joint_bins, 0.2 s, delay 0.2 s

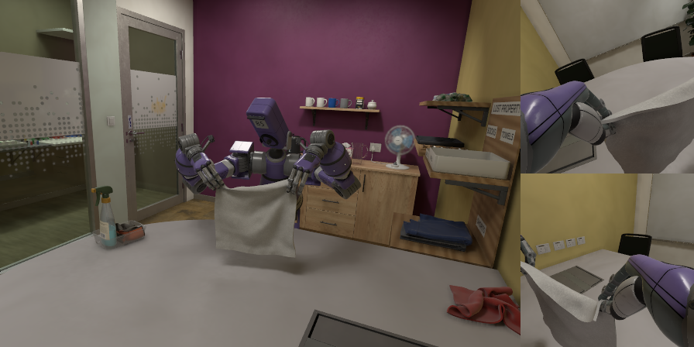R joints 108 30 -23 79 73 -81 27, 662 -126 327, 3 64 -77, 96 21 21, 0, tips 13 42 123, 22 53 125, 4 54 125, -13 48 122. L joints 118 31 -38 83 61 -89 31, 660 132 328, 12 -29 -95, -97 17 -17, 0, tips 19 -45 122, 23 -57 126, 5 -52 124, -12 -49 121. Torso joints 283. Base. Camera 1699 204 617, -96 -17 -22, -19 98 4

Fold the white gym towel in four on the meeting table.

128 128 128 128 128 128 128 0 128 128 128 128 128 128 128 128 128 128 128 128 128 128 128 128 128 128 128 0 128 128 128 128 128 128 128 128 128 128 128 128 128 128 128 128
